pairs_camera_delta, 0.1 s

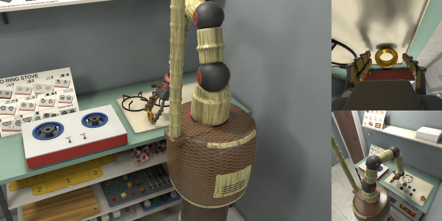R -80 23 1843, -47 83 30, 39 51 -77, 100. Base. Camera 1079, 1 -84 -55

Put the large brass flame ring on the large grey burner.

position x=-3 y=-1 z=-1 rotation rx=+4.0 ry=+4.9 rz=-7.3 | base forward=+0 left=+0 turn_left=+0.0
